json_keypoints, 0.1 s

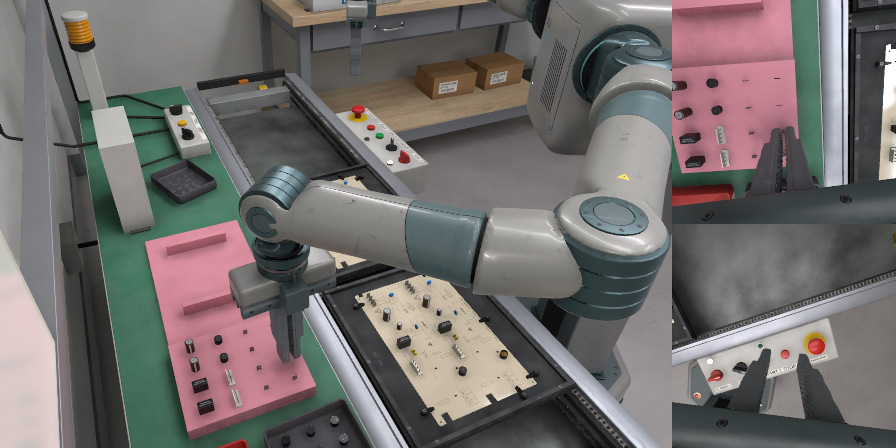R 516 -257 152, 0 0 -100, 2 -100 0, 36. L 582 549 48, 0 0 -100, -86 -52 0, 6. Base. Camera 491 1034 662, 4 -79 -62, -100 -6 1
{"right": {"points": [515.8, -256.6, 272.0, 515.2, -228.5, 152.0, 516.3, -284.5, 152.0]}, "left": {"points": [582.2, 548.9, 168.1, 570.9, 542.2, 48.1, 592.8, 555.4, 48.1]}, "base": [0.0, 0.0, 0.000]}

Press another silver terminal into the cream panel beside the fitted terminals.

{"right": {"points": [515.9, -256.8, 271.9, 515.3, -228.6, 151.9, 516.4, -284.5, 151.9]}, "left": {"points": [580.5, 508.2, 181.7, 571.6, 503.1, 61.8, 588.9, 513.5, 61.7]}, "base": [-0.1, 0.0, 0.000]}
